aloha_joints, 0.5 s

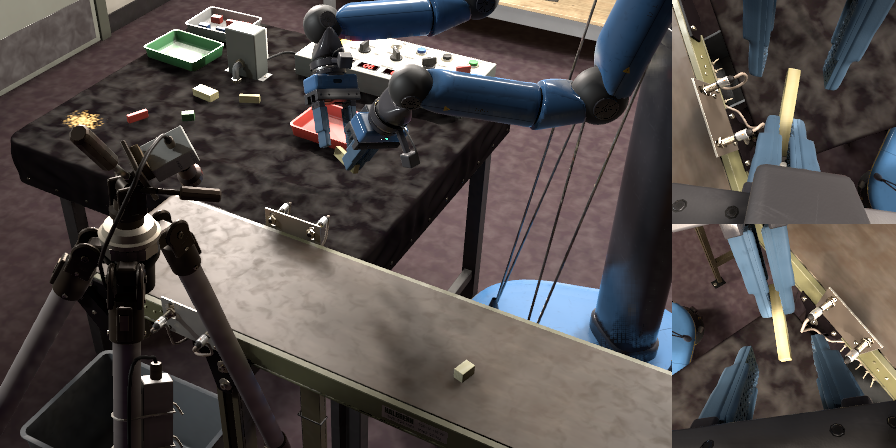R joints -5 22 73 40 -88 76, 574 -29 182, 4 65 -76, 94 24 25, 49. L joints -13 10 92 19 -76 -67, 561 32 172, 34 -41 -85, -94 -24 -26, 10. Torso joints 768. Camera 936 1446 1114, -19 -78 -60, -97 24 -1
[-0.225, 0.167, 1.597, 0.337, -1.319, -1.168, 0.11, -0.087, 0.377, 1.271, 0.698, -1.536, 1.332, 0.52, 0.768]

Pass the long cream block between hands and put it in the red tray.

[-0.224, 0.167, 1.597, 0.337, -1.319, -1.168, 0.00, -0.122, 0.376, 1.243, 0.694, -1.490, 1.341, 0.03, 0.768]
